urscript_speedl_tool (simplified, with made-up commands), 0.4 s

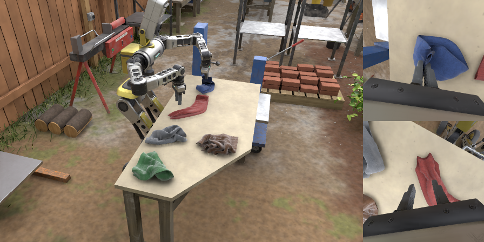R -10 923 1591, 0 100 0, -35 0 94, 40. L 200 953 2005, 12 94 32, -31 34 -89, 6. Base. Camera 1803, 1 56 83, 100 -1 0

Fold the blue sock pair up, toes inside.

right: speedl(in_tool([0.000, 0.000, 0.000, 0.00, 0.00, 0.00]), a=5)
right: rq_move(161)
left: speedl(in_tool([-0.004, 0.083, 0.009, 0.32, 0.02, 0.06]), a=5)
left: rq_move(244)
set_base([0.000, 0.000, 0.000])
